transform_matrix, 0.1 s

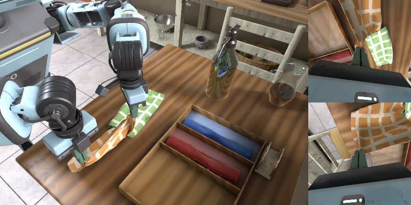R 620 -105 929, 0 -1 -100, 5 100 -1, 1. L 624 98 924, 0 0 -100, -85 52 0, 2. Base. Camera 962 -245 1446, -43 56 -71, 80 60 0
right matrix: -0.999 0.054 0.001 0.620 0.054 0.999 -0.006 -0.105 -0.001 -0.006 -1.000 0.929; gripper: 0.001
left matrix: -0.521 -0.854 0.005 0.624 -0.854 0.521 0.000 0.098 -0.002 -0.004 -1.000 0.924; gripper: 0.002
base: 0.000 0.000 0.000

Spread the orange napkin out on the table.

right matrix: -0.999 0.048 0.006 0.616 0.048 0.999 -0.013 -0.105 -0.007 -0.012 -1.000 0.946; gripper: 0.000
left matrix: -0.621 -0.784 0.000 0.617 -0.784 0.621 0.006 0.099 -0.005 0.004 -1.000 0.938; gripper: 0.005
